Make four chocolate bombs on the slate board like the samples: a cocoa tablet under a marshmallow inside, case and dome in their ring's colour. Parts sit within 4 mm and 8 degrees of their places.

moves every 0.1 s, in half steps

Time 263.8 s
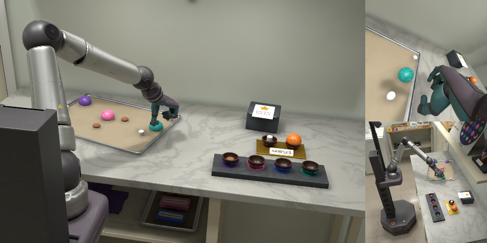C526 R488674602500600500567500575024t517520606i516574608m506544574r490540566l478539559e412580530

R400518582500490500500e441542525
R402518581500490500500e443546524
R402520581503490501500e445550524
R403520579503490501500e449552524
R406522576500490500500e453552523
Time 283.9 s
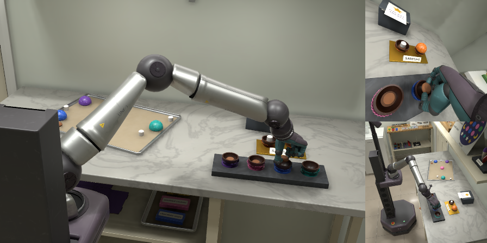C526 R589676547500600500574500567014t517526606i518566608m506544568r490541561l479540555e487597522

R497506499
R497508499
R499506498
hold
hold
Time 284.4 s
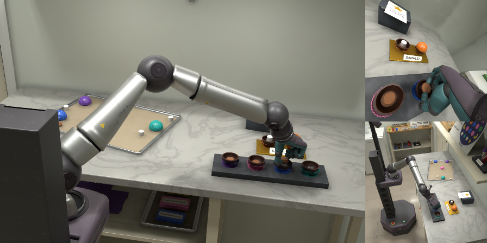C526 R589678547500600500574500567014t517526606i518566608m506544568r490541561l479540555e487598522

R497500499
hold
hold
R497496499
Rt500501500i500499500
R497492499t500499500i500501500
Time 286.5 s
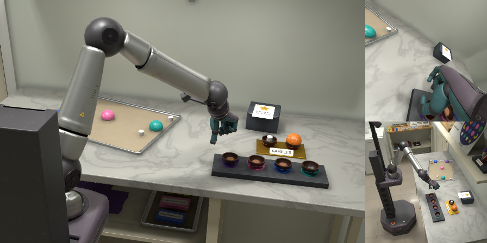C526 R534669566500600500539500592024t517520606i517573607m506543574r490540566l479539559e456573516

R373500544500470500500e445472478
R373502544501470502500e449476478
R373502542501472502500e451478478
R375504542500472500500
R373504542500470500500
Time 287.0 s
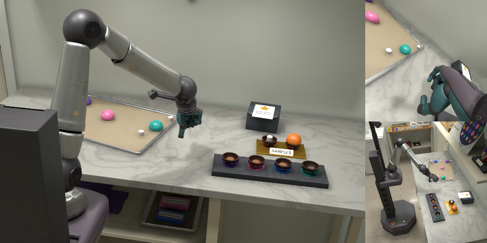C526 R509670575500600500520500598024t517520606i517573607m506543574r490540566l479539559e445567510

R375506542500470500500
R375506542500470500500
R375508542500472500500
R373508542501470502500
R375508544501470502500
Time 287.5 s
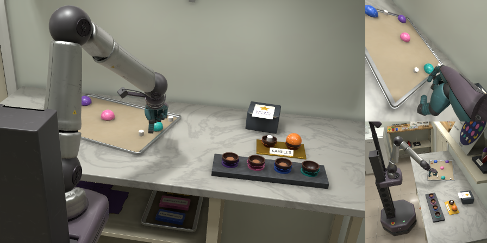C526 R478672585500600500495500600024t517520606i517573607m506543574r490540566l479539559e438565507

R375508542501470502500e475500506
R375510542500472500500
R375510542500472500500
R375510544500470500500
R377510543501470502500
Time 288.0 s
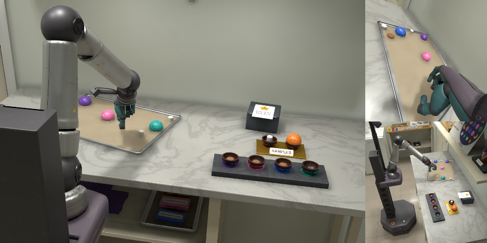C526 R450674595500600499473501596024t517520606i517573607m506543574r490540566l479539559e433565508

R375510542501470502500
R375510542503472501500
R375512542502470499500
R377512543502470499500e468520537
R377514543500470500500
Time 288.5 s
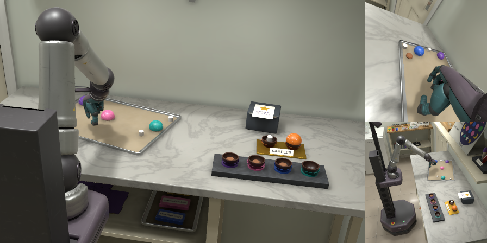C526 R422677605500600500452500588024t517520606i517573607m506543574r490540566l479539559e428568515

R377514543501472502500
R377516541501472502500
R384518539501474502500
R396522535500476500500
R420526527500482500500
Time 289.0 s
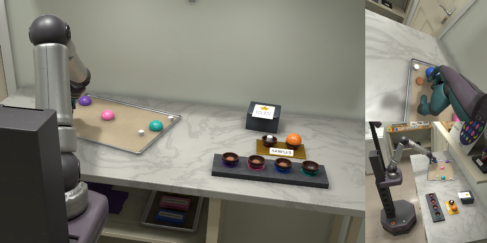C526 R396681614500600499435501576024t517520606i517573607m506543574r490540566l479539559e420575525

R447528517502488499500
R473518508
R490508501
R499500498501500502500
Re494502502
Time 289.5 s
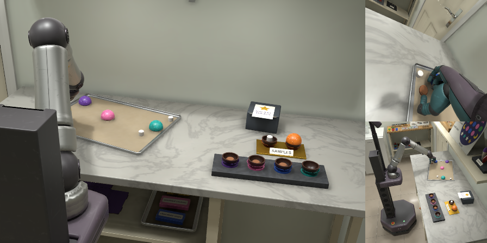C526 R391685616500600500432500574024t517520606i517573607m506543574r490540566l479539559e418578529

hold
hold
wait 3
R504498499
R506498498
hold
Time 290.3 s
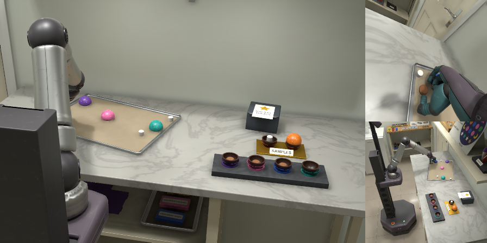C526 R391685616500600500432500574024t517520606i517573607m506543574r490540566l479539559e417578529

hold
hold
R501510497
R501520497
R503524497
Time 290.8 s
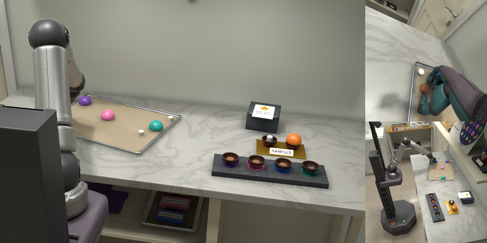C526 R392687616500600500432500574024t517520606i517573607m506543574r490540566l479539559e418579530

R501518497
hold
R501502497
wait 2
Rt500504500i500496500
Ri500496501
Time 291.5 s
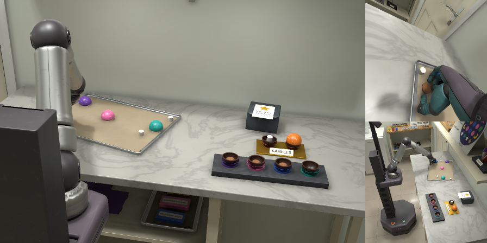C526 R392689616500600500432500574023t517520606i517573607m506543574r490540566l479539559e418580531

Ri501496501
Rt500503500i500496500
Rt500503500i500495500
Ri500495500
Rt500499500i500499500
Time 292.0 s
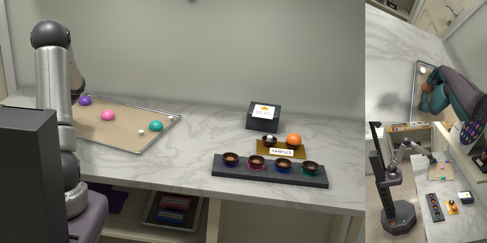C526 R392689616500600500432500574015t517525606i517566608m506543574r490540566l479539559e418580531

Rt500500499i500499499m500500499r500500499l500500499
R501496497m500500497r500500497l500500498
R501490497t500503499i500498499l500500497
R505478496t500502500m500500497r500500497
R515464493m500500497r500501498l500501498
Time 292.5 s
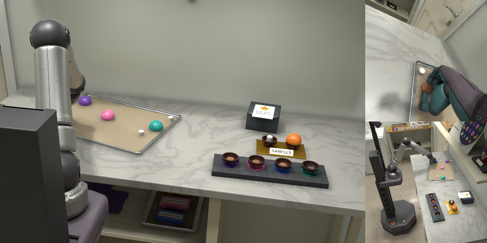C526 R392688615500600500432500574014t517526606i517566607m506543571r490540563l479539557e418579530

R539458485500502500500i500497500r500501498
R574462475500506500500l500501499
R602468466500514500500
R620474460500520500500
R625478456500524500500e533472458
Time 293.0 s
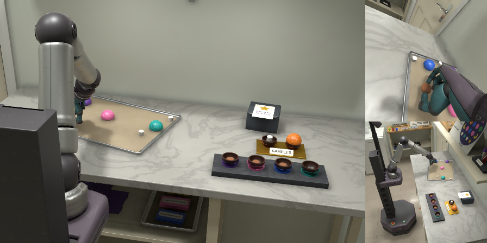C526 R408680610500600500438500578014t517526606i517566608m506544568r490541561l478540555e424573523

R629482455500526500500e529474459
R629484455500526500500
R629484455500526500500
R629484455500528500500
R629484455500528500500
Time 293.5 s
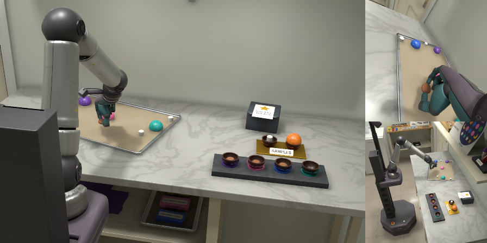C526 R436677601500600500454499589014t517526606i517566608m506543568r490541561l478540555e432568514

R629486455500528500500
R629486455499526498500
R629488455499526498500e519496488
R629488455498526501500e518498492
R629488455500526500500e520502498
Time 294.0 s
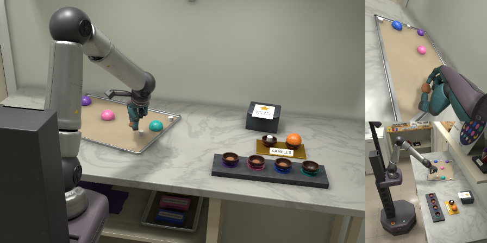C526 R467674591500600500476500597014t517526606i517566608m506543568r490541561l478540555e437566510

R629488455500526500500
R629488455500528500500
R629488455500528500500
R629488455500526500500
R629490455499526498500
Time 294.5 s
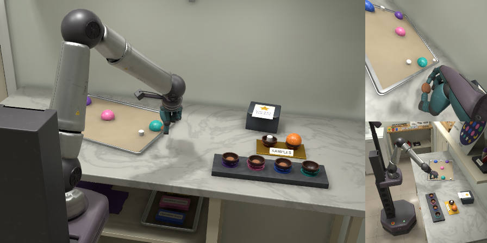C526 R496671582500600500496500600014t517526606i517566608m506543568r490541561l478540555e444567510

R629490455499526498500
R629490455499528498500
R626492454500528500500e543522524
R627492456500528500500
R627492456500526500500
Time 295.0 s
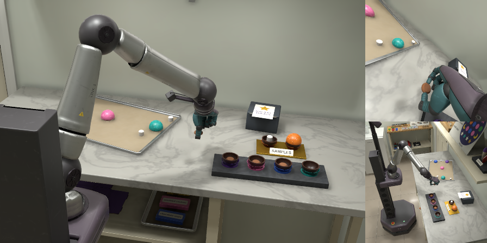C526 R524669572500600500517500599014t517526606i517566608m506543568r490541561l478540555e453571515

R629494455500526500500
R628494453500526500500
R627496456500528500500
R627496456501528497500e562542518
R627498456501528497500e566548517
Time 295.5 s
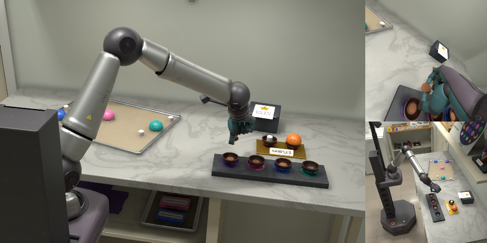C526 R553669563500600500537500593014t517526606i517566608m506543568r490541561l478540555e467579518

R626498454499526498500e569552512
R627500456500526500500e573558506
R627502456500528500500e576562501
R627504456501528497500e578568496
R626506454501528497500e581574489
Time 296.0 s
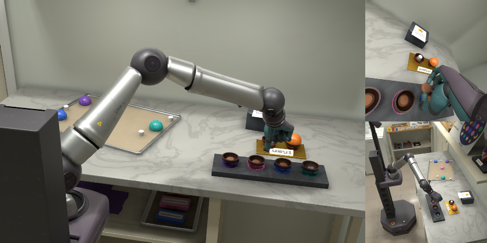C526 R581669553500600500555501583014t517526606i517566608m506543568r490541561l478540555e483592520

R626508454501526497500
R621512458500526500500
R613516460499524498500
R592524467501520497500
R564530476501514497500
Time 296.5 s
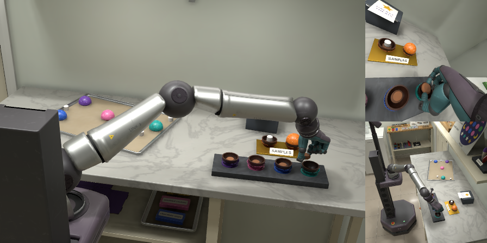C526 R606673545499600500569501572014t517526606i517566608m506544568r490541561l478540555e501612514

R536526487
R515514495
hold
hold
R497498497
hold
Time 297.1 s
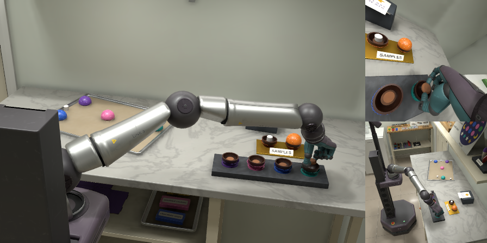C526 R610676544500600500571500571014t517526606i517566608m506544568r490541561l478540555e505618511

hold
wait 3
R496496499
R494496500
hold
hold
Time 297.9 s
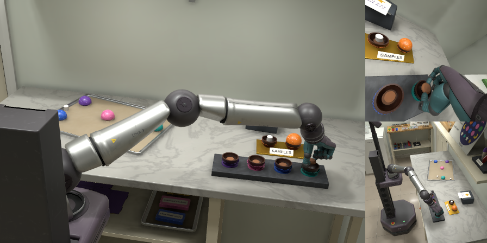C526 R609676544500600500571500571014t517526606i517566608m506543568r490541561l478540555e505617512

hold
R499502498
R499506496
R499508496
R499508496
hold
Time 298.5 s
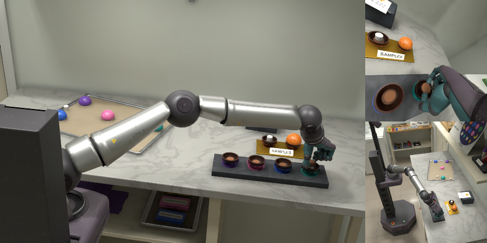C526 R609677544500600500571500571014t517526606i517566608m506543568r490541561l478540555e505618511

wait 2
R497496499i500498499
Ri500499500
R497494499t500499500i500501500
R497492499t500496500i500503500
R497484499i500503500
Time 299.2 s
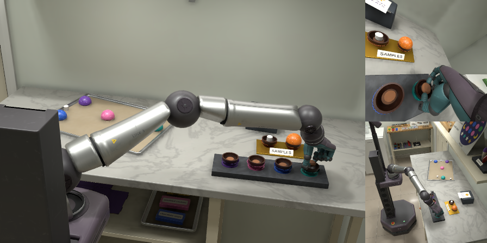C526 R610678544500600500571500571016t517524606i517568608m506543568r490541561l478540555e505618511

R494478502
R474472517t499500500i500503500m500500502r500500502l500500502
R449468537500498500500t500501500m500500504l500499503
R421470563500496500500i500501499m500500505e433434559
R405476576500494500500r500500502l501499502e420432565
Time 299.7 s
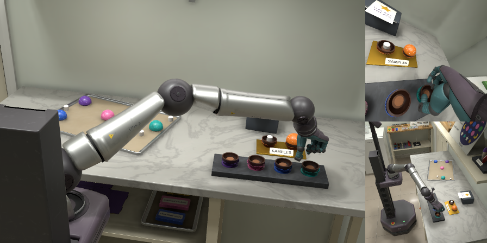C526 R604673548500600500570500571020t516523606i517571608m506543571r490541563l478540557e499610517

R394486584
R390490585500496500500r500500502
R389496585500494500500m500500501l500500501
R389498585r500499501
R389500585500494500500e416464541
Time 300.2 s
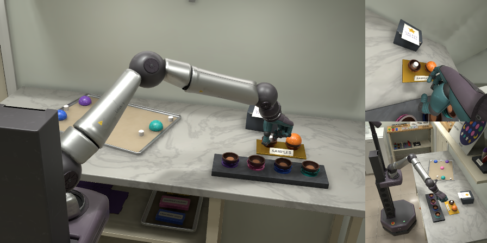C526 R581671567500600501568499574019t517523606i517571607m506543574r490541565l479539559e479596528

R389502585498494501500
R389504585498494501500
R389506585500494500500
R390506585
R391508587500496500500
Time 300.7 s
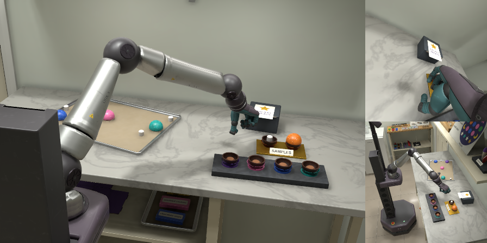C526 R555672588500600500564500577019t517523606i517571607m506543574r490540566l479539560e462590535

R391510587500494500500e426500532
R391510587
R390512585501494502500
R390512585500494500500
R392514584500494500500
